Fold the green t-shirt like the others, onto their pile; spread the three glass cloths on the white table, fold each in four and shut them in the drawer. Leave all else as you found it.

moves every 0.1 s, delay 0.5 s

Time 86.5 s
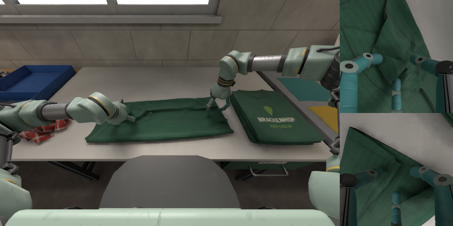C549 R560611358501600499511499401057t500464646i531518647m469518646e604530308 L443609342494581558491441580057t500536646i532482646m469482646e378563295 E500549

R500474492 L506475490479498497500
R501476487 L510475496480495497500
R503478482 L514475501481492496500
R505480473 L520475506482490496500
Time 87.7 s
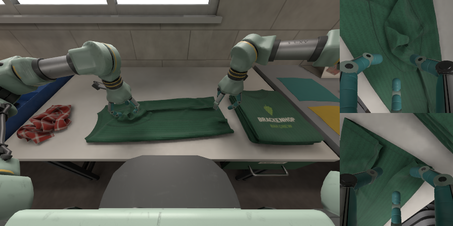C549 R562594345501600500511500401057t500464646i531518647m469518646e611520299 L453592338498599511473488596057t500536646i532482646m469482646e388541305 E500549

hold
hold
hold
hold
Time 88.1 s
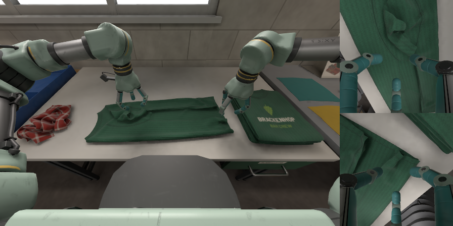C549 R563591335500600500510500401057t500464646i531518647m469518646e616518292 L460587341499600500466499594057t500536646i532482646m469482646e397535311 E500549

hold
R499499499
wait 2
R491499503 L498500501t500495500i493504500m504502500
R481499508501501500500 L495500503500501500500i492505500
R468499515501503500500 L492502507500503500500i496502500m504502500
R458499520500505500500 L489502510500504500500t500496500i496502500m504502500e498511501
R451500523500506500500 L488504511500505500500t500496500m504502500e497514501
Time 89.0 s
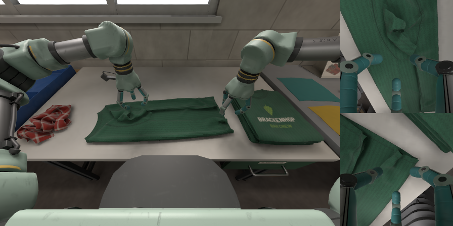C549 R563590335501600499511499401057t500464646i531518647m469518646e617517291 L461587341500600500465500594057t500536646i532482646m469482646e398535311 E500549

R448501524500506500500 L487504511500505500500t500497499i496502499m504502499
R447501524500506500500 L487504512501505500500t500487495i483510493m517510493
R447501524501506500500 L487505511501505500500t500497499i496503499m504503499
R448502524501506500500 L488505512500505500500t500489496i487507494m513508494
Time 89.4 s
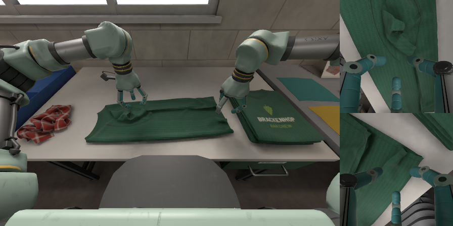C549 R559590337500600500510500400057t500464646i531518647m469518646e613517295 L460587343500600500467500594046t500531646i526485646m472484646e397536311 E500549

R448503524501506501500 L488506512500506500500t500506503i509495504m492496504
R448505524500507501500 L489507512500507500500t500506503
R448505524500508501500 L489508512500507500500
R449507524500510500500 L489510511501508500500
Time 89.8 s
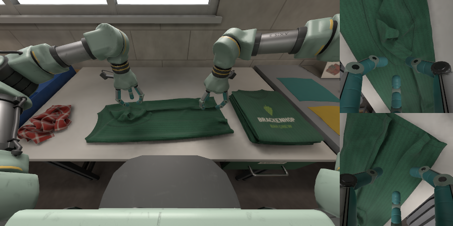C549 R543591345501600499503499400057t500464646i531518647m469518646e599517306 L456589346500600500472500596032t500525645i520488645m479488645e397539310 E500549

R450509523501510500500 L489513511501509500500
R452516522501508500500 L490519510
R455523520501505500500 L492525510500505500500
R461533517 L494531508
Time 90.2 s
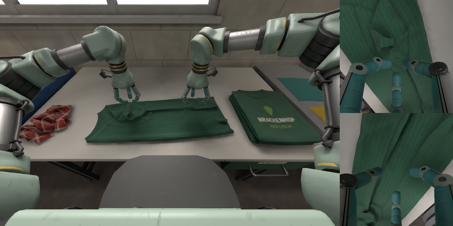C549 R526592353501600499496499400057t500464646i531518647m469518646e583518315 L452591351500600500478500598030t500524646i519489645m481489645e396543310 E500549

R469540514 L495535507
R480539509 L497533504
R489533505 L499526502
R496521501 L501516500
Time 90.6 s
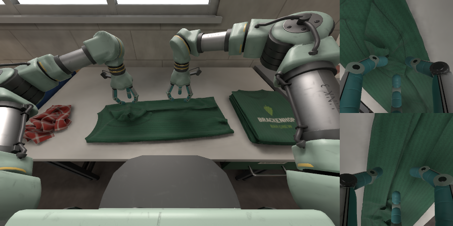C549 R510596361501600499485499401057t500464646i531518647m469518646e565523320 L449596355500600500487500599038t500527647i523487647m477487647e395548310 E500549

hold
hold
hold
hold
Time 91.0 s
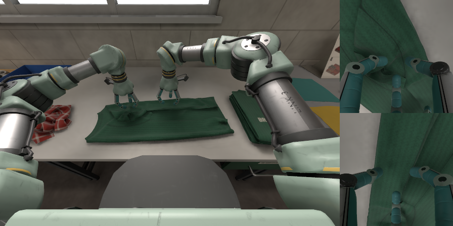C549 R499607366501600499483499401057t500464646i531518647m469518646e552533324 L447607357500600500489501599038t500527647i523487647m477487647e395556310 E500549

L500499499
hold
hold
R502498498
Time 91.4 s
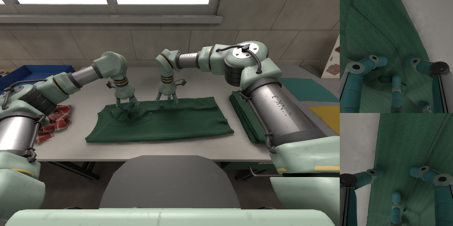C549 R497613367501600500483500401057t500464646i531518647m469518646e550537324 L447611358500600500489500599038t500527647i523487647m477487647e395559310 E500549

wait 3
R501501499 L501500495
R501503499 L501501491
L501501483
L502500477
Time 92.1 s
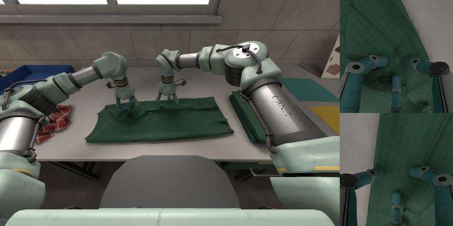C549 R497613367501600500483500401057t500464646i531518647m469518646e551536324 L446611358500600500489500599038t500527647i523487647m477487647e395559310 E500549

L502500472
L502499471
L502499470
L502499470
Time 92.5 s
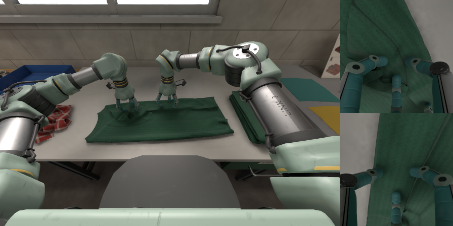C549 R497614367501600500483500401056t500464646i531518647m469518646e551537324 L447612356500600500489500599038t500527647i523487647m477487647e395559309 E500549

L502499470
L502499470
L503499470
L503499471
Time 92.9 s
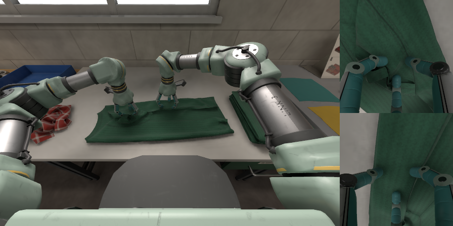C549 R497614367501600500483500401056t500464646i531518647m469518646e551537325 L447612348500600500489500599038t500527647i524487647m477487647e391559307 E500549

L503499471
Ri500500499 L502499472
L502499475
L502499479
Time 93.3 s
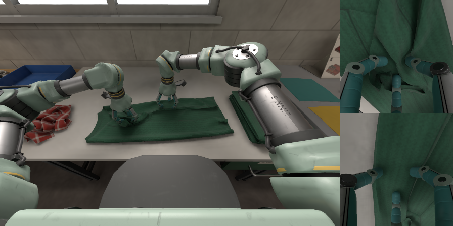C549 R497614367501600500483500401056t500464646i531518647m469518646e551537325 L447612339500600500489500599038t500527647i524487647m476487647e387558304 E500549

hold
Ri500500501 L502498493
hold
hold
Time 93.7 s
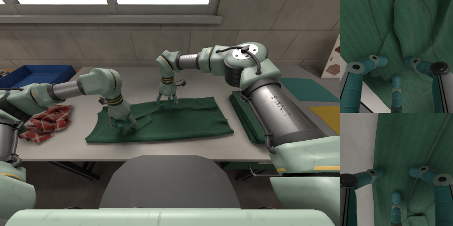C549 R497614367501600500483500401056t500464646i531518646m469518646e551537325 L448612330500600500489500599038t500527647i524487647m476487647e384558301 E500549

hold
hold
hold
hold
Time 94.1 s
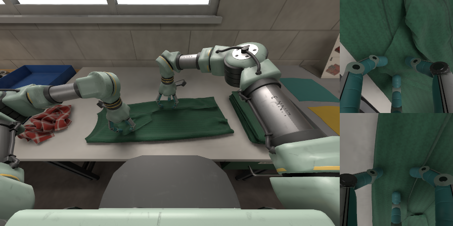C549 R497614367501600500483500401056t500464646i531518647m469518646e551537325 L448612326500600500489500599038t500527647i524487647m476487647e383557300 E500549

Ri501501500 L502499499
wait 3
R501492499t500496500i504503499m496502500 L502493494t500504500i503498500m497498500
R501483499i505503499 L503485490t500512500i511494500m489493500
R502470498i505503500 L506473489t500513500i511493500m489493500
R505462495i501501500 L510464493
R514462487t500499500 L516463500
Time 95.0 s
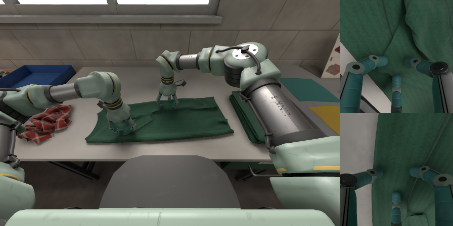C549 R497614367501600500483500401056t500464646i532518647m469518646e551537325 L449612326500600500489500599038t500527647i524487647m476487647e383557301 E500549

R524467480i499499500 L520467507e520480516
R532475473 L523473513
R535479470 L524478516
R536482468 L524480518
